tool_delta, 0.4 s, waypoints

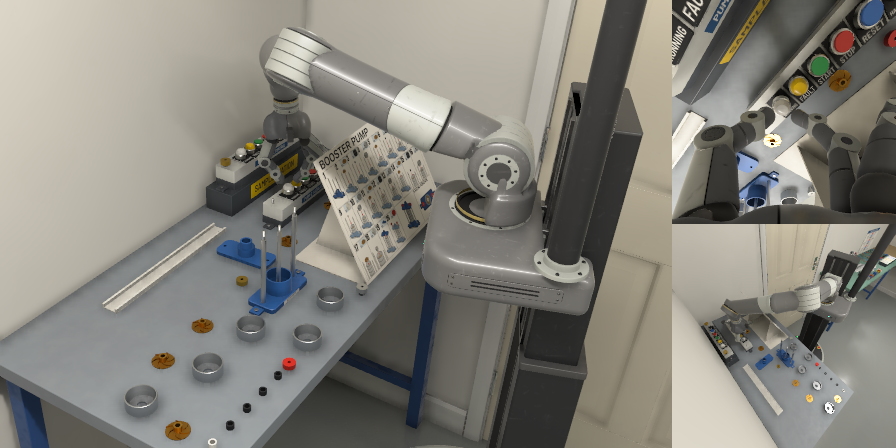R -62 934 1719, 6 100 1, 98 -6 17, 20, tips 0 -24 175, 30 122 160, 0 19 178, -30 125 157. Base. Camera 1903, 3 53 85, 100 -6 0

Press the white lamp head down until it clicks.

R501500501499500500487t500506500i500504497m500492500r500500500 B500500500
